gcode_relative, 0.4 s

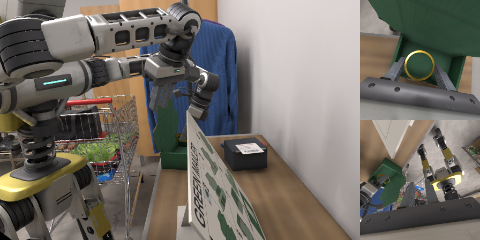R 411 53 291, -45 14 -88, -29 -96 0, 24. L 349 312 121, -45 -9 -89, -27 96 4, 69. Base. Camera 755 -496 423, -45 85 -27, 89 44 -7

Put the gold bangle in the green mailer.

T2 G91 G1 X-3.5 Y-1.9 Z-2.1 A-2.0 B0.4 C-3.3 S63.9
